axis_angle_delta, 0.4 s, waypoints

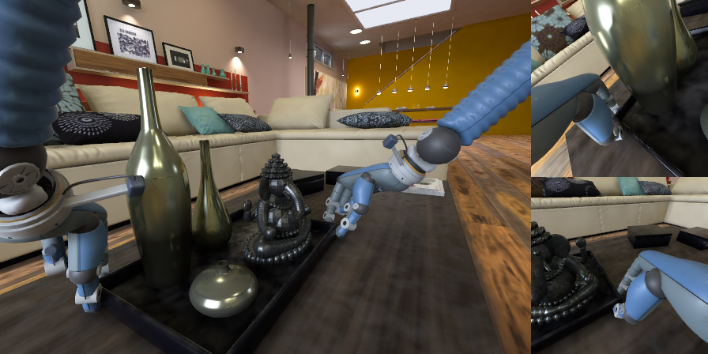R 690 197 32, 6 52 -85, 100 -10 1, 13, tips 20 47 196, 29 99 200, 11 72 101, -18 69 90. L 626 752 31, 11 -2 -99, -98 -15 -10, 15, tips 17 -49 196, 27 -109 201, 11 -71 102, -18 -68 91. Camera 140 595 312, 92 -33 -21, -34 -94 -3

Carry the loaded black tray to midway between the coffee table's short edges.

right position: -0.9 2.4 0.4; rotation: 0.20 -0.17 -0.97 4.4; gripper: 0.0; thumb: 0.9 2.6 -0.6; index: 0.5 -2.7 -1.0; middle: 0.0 0.0 0.0; ring: 0.0 0.0 0.0
left position: 0.7 -3.3 0.0; rotation: -0.30 -0.04 0.95 7.6; gripper: 0.0; thumb: 1.1 -2.3 -0.6; index: 0.5 3.5 -1.0; middle: 0.0 0.0 0.0; ring: 0.0 0.0 0.0
